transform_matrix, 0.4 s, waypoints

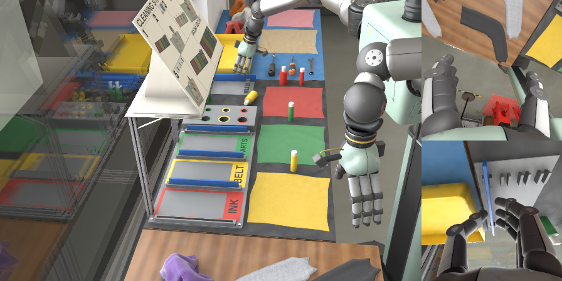R 368 -817 68, 30 -9 -95, 32 95 1, 13, tips 0 -16 145, 23 14 147, 0 15 147, -23 15 146. L 380 410 376, 0 0 -100, 0 -100 0, 126, tips 0 76 145, 23 -74 147, 0 -74 147, -23 -74 147. Base. Camera 765 1136 1097, -10 -81 -58, -98 17 -7
right matrix: -0.900 0.317 0.300 0.368 0.303 0.948 -0.094 -0.817 -0.314 0.006 -0.949 0.068; gripper: 0.013; thumb: 0.000 -0.016 0.145; index: 0.023 0.014 0.147; middle: 0.000 0.015 0.147; ring: -0.023 0.015 0.146
left matrix: 1.000 0.000 -0.002 0.380 0.000 -1.000 0.000 0.410 -0.002 0.000 -1.000 0.376; gripper: 0.126; thumb: 0.000 0.076 0.145; index: 0.023 -0.074 0.147; middle: 0.000 -0.074 0.147; ring: -0.023 -0.074 0.147
base: 0.000 0.000 0.000

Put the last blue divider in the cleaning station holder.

right matrix: -0.899 0.316 0.305 0.368 0.305 0.949 -0.082 -0.817 -0.315 0.019 -0.949 0.038; gripper: 0.014; index: 0.023 0.014 0.146; ring: -0.023 0.014 0.146
base: 0.000 0.000 0.001
